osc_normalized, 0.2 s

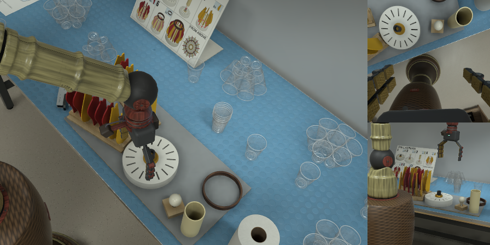R 488 -107 1191, 0 0 -100, 0 -100 0, 132. Base. Camera 293 -598 2096, 32 49 -81, 90 -44 9

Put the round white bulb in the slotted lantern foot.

[0.017, -0.008, -0.033, -0.001, 0.002, 0.056, -0.39, 0.000, 0.000, 0.000]
